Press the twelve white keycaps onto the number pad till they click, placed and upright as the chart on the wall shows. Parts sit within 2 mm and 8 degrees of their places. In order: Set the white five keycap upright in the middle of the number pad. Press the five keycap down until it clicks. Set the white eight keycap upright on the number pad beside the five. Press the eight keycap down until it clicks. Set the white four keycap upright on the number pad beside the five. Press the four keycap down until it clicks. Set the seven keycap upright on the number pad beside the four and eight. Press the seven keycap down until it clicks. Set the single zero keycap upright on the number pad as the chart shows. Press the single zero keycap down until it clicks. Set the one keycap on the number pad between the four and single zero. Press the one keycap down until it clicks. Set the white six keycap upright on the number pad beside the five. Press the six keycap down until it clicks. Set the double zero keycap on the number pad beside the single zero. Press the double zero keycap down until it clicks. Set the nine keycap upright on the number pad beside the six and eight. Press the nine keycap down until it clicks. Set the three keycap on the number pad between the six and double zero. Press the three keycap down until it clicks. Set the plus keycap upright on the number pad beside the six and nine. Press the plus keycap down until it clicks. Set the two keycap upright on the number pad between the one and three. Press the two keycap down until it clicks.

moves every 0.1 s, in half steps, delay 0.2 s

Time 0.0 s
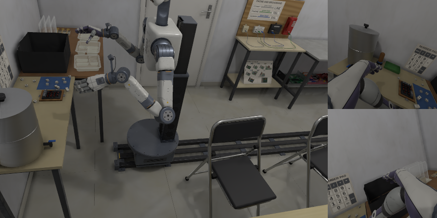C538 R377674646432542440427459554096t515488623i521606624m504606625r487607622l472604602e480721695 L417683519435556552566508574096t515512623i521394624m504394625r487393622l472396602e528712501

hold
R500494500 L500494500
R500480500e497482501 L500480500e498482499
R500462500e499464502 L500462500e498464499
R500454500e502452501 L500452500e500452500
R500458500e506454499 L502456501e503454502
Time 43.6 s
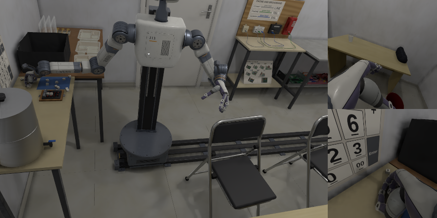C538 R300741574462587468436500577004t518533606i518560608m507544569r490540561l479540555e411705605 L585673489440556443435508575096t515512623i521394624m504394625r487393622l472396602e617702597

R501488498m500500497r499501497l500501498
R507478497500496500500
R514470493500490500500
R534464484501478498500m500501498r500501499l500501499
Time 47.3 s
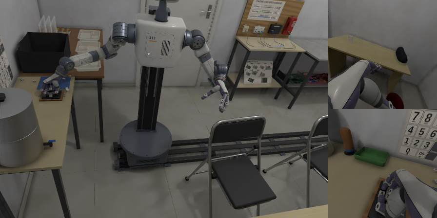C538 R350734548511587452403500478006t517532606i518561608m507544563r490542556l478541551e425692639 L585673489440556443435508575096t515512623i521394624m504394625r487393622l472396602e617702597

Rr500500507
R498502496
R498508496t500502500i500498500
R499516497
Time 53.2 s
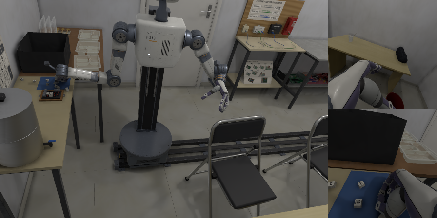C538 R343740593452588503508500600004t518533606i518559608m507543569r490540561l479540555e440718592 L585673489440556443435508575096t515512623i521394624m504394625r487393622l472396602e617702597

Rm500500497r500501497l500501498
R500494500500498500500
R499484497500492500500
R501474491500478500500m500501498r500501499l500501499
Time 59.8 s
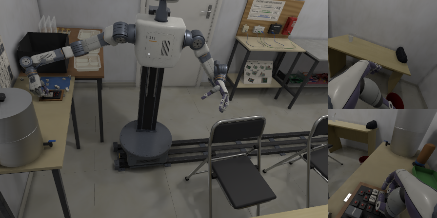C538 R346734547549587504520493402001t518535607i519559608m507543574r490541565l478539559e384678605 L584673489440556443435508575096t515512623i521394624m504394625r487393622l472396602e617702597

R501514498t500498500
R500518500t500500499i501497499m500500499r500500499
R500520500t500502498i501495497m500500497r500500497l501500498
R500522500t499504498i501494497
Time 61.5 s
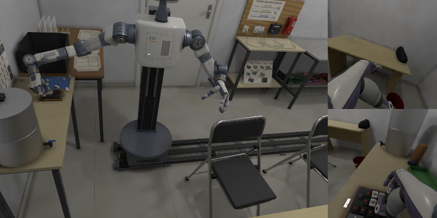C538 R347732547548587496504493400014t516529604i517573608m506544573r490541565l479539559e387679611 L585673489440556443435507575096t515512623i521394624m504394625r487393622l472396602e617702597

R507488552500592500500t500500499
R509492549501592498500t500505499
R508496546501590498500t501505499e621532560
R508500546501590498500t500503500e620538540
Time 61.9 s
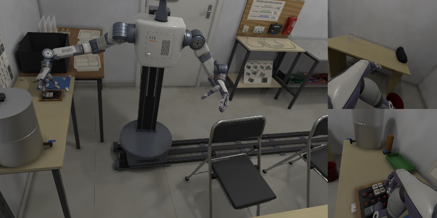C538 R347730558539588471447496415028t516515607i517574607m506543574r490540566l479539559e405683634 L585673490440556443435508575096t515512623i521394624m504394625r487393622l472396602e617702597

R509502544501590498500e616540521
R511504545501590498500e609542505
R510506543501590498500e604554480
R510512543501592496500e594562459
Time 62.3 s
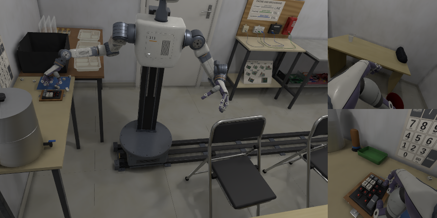C538 R348730566516588455408497461024t516519607i517574607m506543574r490540566l479539559e428689644 L584673490440556443435508575096t515512623i521394624m504394625r487393622l472396602e617702597

R511518541501592496500e575550456
R510524540501588496500e553536463
R508530532501572498500e530524472
R505532522501550498500e514516478
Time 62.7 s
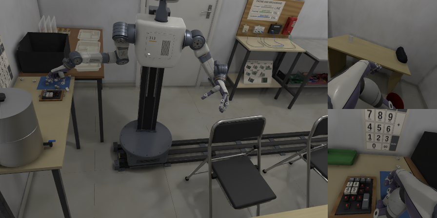C538 R349732575489588453402499521024t516519607i517574607m506543574r490540566l479539559e447700638 L585673489440556443435508575096t515512623i521394624m504394625r487393622l472396602e617702597

R502526511501526498500e504510486
R499512504501510498500e499504494
hold
hold
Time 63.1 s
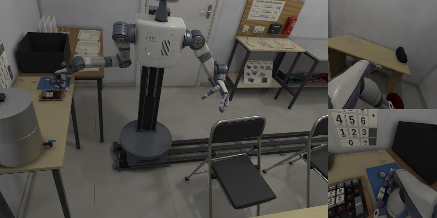C538 R350736579476588458413500549024t516519607i517574607m506543574r490540566l479539559e452703634 L585673489440556443435508575096t515512623i521394624m504394625r487393622l472396602e617702597

hold
R492512502e486492510
R488522504501502498500e476484518
R488524504e477482521
R496518502e486486515
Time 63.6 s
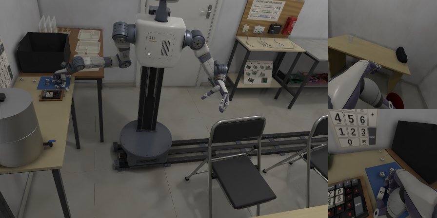C538 R349737579476588459413500550024t516519607i517574607m506543574r490540566l479539559e451703634 L585673489440556443435507575096t515512623i521394624m504394625r487393622l472396602e617702597

hold
hold
R500500500
hold
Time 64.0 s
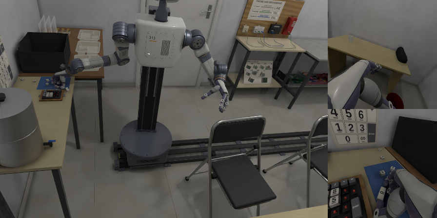C538 R348741579476588459414500551024t516519607i517574607m506543574r490540566l479539559e447700637 L584673489440556443435508575096t515512623i521394624m504394625r487393622l472396602e617702597

hold
Rt501504499i500495500
hold
Ri500495500
Rt500502500i500495500
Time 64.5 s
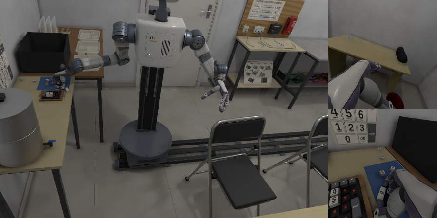C538 R348741579476588459414500551021t516521606i517571608m506543574r490540566l479539559e447700637 L585673489440556443435508575096t515512623i521394624m504394625r487393622l472396602e617702597

Rt500499500i500499500
Rt500501500i501497499m500500498r500500499l500500499
Rt500504499i501496498m500500497r500500497l501500497
Rt500505499m500500497
Rt500506498i501494498m500500497r500500497
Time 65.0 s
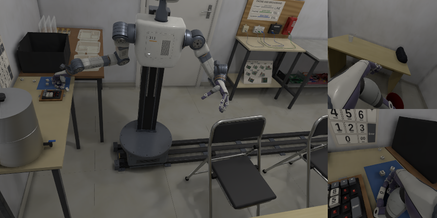C538 R348741579476588459414500551019t517522606i517568608m506543574r490540566l478539559e447700637 L585673489440556443435508575096t515512623i521394624m504394625r487393622l472396602e617702597

Rt500506498i501493498m500500497r500500497l501500498
Rm500500497l500500498
Rm500500497r500500497l500500498
Rt500506498i501492497m500500497r500500497l500500498
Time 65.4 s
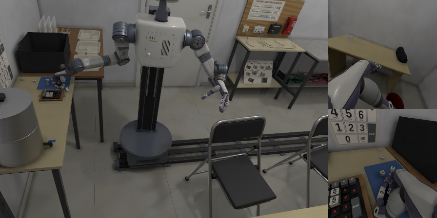C538 R348741579477588459414500550018t517523607i517569608m506543570r490540562l479539556e447700637 L585673489440556443435508575096t515512623i521394624m504394625r487393622l472396602e617702597

R500500500m500500497l500501498
R500494500m500500497r500501498l500501498e495494508
R501484498e487488516
R503472492500506500500m500501498r500501499l500501499e481486514
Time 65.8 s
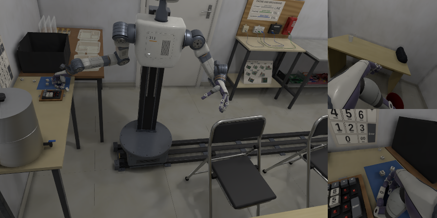C538 R348741579477588459414500551018t517523607i517569608m506544566r490540558l479540553e447700637 L585673489440556443435508575096t515512623i521394624m504394625r487393622l472396602e617702597

R507462483500514500500e483500496
R516454458502534501500m500501498r499501499l500501499e485536450
R528454435502552501500e483570398
R537464414502570501500e476586350
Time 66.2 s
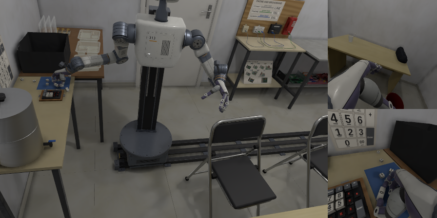C538 R349735577474588461417500556018t517523607i517569608m506544564r490541557l478541552e445698639 L585673490440556443435508575096t515512623i521394624m504394625r487393622l472396602e617702597

R539480408502578501500r500501499e471578325
R538496410503578502500e481560318
R532512423503568502500e493538335
R522520445502546501500
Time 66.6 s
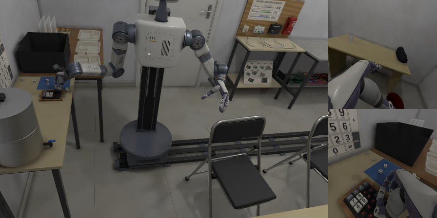C538 R355729562459588477451499587019t517523607i517569608m506545562r490542556l478542551e441713614 L585673489440556443435508575096t515512623i521394624m504394625r487393622l472396602e617702597

R515524467501526498500
R506516487501512498500
hold
hold
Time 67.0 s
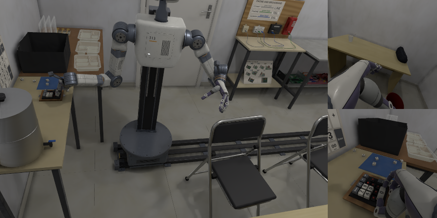C538 R359732553454588491476498597019t517523607i517569608m506545562r490542556l478542551e440718591 L585673489440556443435507575096t515512623i521394624m504394625r487393622l472396602e617702597

hold
R500506500502498501500
R500510500
R502516501502498501500
R502514501
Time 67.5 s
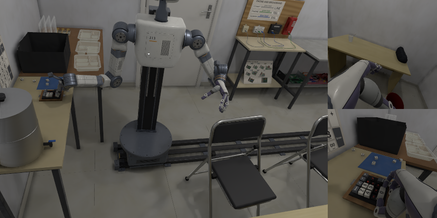C538 R359733553454588492478497598019t517523607i517569608m506545562r490542556l478542551e441718589 L585673489440556443435508575096t515512623i521394624m504394625r487393622l472396602e617702597

R502510501
R500504500
hold
hold
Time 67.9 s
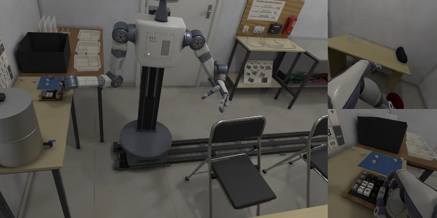C538 R359736553453588492477496597019t517523607i517569608m506545562r490542556l478542551e442718590 L585673489440556443435508575096t515512623i521394624m504394625r487393622l472396602e617702597

hold
Rt500503499i500496499
Rt499500500i500499500
Rt500498500i500502500
Rt500497500
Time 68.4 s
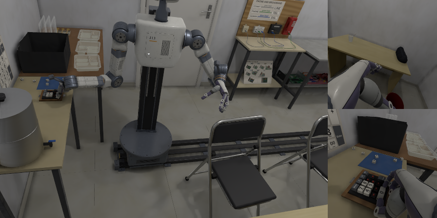C538 R359736553453588492477496597019t517523607i517569608m506545562r490542556l478542551e442718590 L585673489440556443435508575096t515512623i521394624m504394625r487393622l472396602e617702597

Ri500502500
Rt500500499i500502500m500499502r500499502l500499501
R499496502t500501500m500499506r500499504
R499490502l501498505
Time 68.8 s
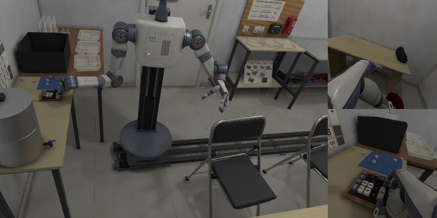C538 R359736553453588492477497597022t517521607i517571608m506545562r490542556l478542551e442718590 L585673489440556443435508575096t515512623i521394624m504394625r487393622l472396602e617702597

R500488500i500500499m500500506r500499507l501499504
R500492500m500500506r500499505
Rm500500505r500499504l501499503
Rm500500504r500500502
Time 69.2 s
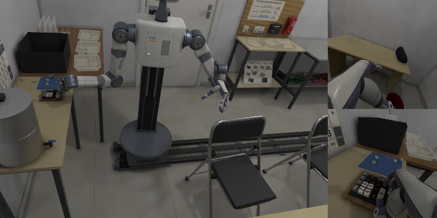C538 R359734553453588492477496597021t517522607i517572608m506544568r490541561l479540555e441718590 L585673489440556443435508575096t515512623i521394624m504394625r487393622l472396602e617702597

Rr500500502l500499502
Rt500505499i500495500l500500502
R500498500
hold
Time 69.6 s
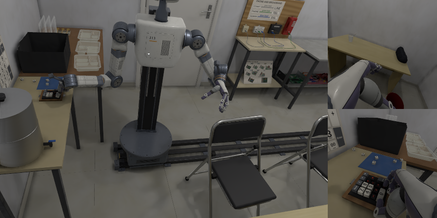C538 R359734553453588492477496597021t517522607i517572607m506544574r490540566l479538558e441718590 L585673489440556443435508575096t515512623i521394624m504394625r487393622l472396602e617702597

Rt500502500i500495500
R498502499
R498504499t500502500i500495500
Rt500503500i500495500
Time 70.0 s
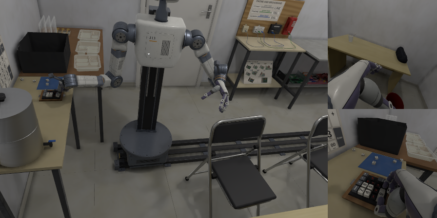C538 R359734553453588492477496597013t517527606i517565608m506544574r490540566l479539559e441718590 L585673489440556443435508575096t515512623i521394624m504394625r487393622l472396602e617702597

R499502502t500503500i500495500
Rt500503500i500495500
Rt501503500i501495500
Rt500504500
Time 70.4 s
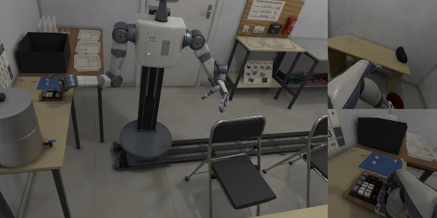C538 R359734553453588492477496597007t517530606i518560608m506543574r490540566l479539559e441718590 L585673489440556443435508575096t515512623i521394624m504394625r487393622l472396602e617702597

Rt500504500i500498500
R498502499t500504500
R498508499t500503500
R500514500t500499500
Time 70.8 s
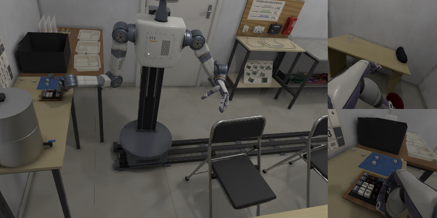C538 R359734553453588492477496597000t517534606i519556608m506543574r490540566l479539559e441718590 L585673489440556443435508575096t515512623i521394624m504394625r487393622l472396602e617702597

R502520501t500501499i500497499m500500499r500500499l500501499
R499524502t500503498i501495497m500500497r500500497l500501498
Rt500505498i501495497l501500497
Rm500500497r500500497l501500497
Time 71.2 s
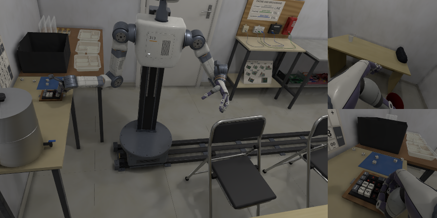C538 R359735553452588492477497597000t518536605i519555607m506543574r490540566l479539559e442718590 L585673490440556443435507575096t515512623i521394624m504394625r487393622l472396602e617702597

R499518502i500498500m500500497r500500497
Rm500500497r500500497l500500498
Rm500500497r500500497l500500498
R499510502t499500501i500500501r500500499
R499496502t498496503i499506502m500500502r500500502l500500501
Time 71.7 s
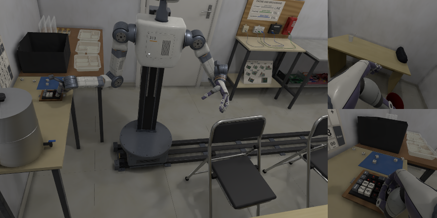C538 R359736553452588492477497597000t520539603i520551604m506544569r490540561l479539555e442718590 L585673490440556443435507575096t515512623i521394624m504394625r487393622l472396602e617702597

R496488502t498492503i498512503r500501504e491498503
R493482503500502500500t498491504i498513503r500500503l500500505e487498501
R486480510499508502500t499492503m500500502r500500502e482498495
R474480519499514502500t499496500m500500502r500500502
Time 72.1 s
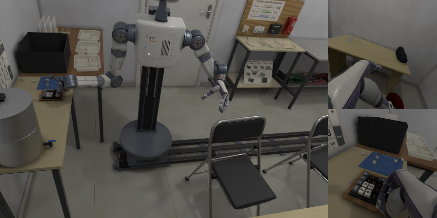C538 R358735553453588492477497597003t518534605i518559607m507543570r490540563l479539555e441718590 L584673489440556443435508575096t515512623i521394624m504394625r487393622l472396602e617702597

R451482530499524502500m500500504
R428484544500536500500t500500499r500500502
R411486556499544502500e443484434
R402490562499548502500e445478409
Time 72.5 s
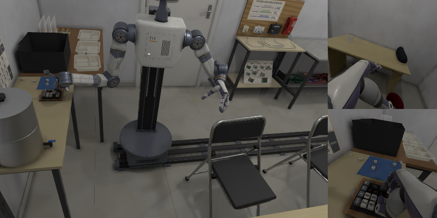C538 R352731558452588497489497599011t517529606i518565608m507543573r490540565l479539559e437717588 L585673489440556443435508575096t515512623i521394624m504394625r487393622l472396602e617702597

R401496564497550501500e442468395
R400500566499550502500e426454394
R400506566499550502500e409438409
R398514565501550503500e389424444
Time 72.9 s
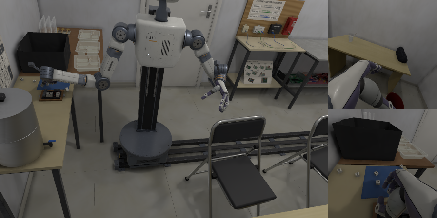C538 R332729571453588512522499598011t517529606i518565608m507543574r491540566l479539559e425713572 L585673489440556443435508575096t515512623i521394624m504394625r487393622l472396602e617702597

R404518559501548503500
R414522554501542503500
R437524542499532502500
R461526527499520502500
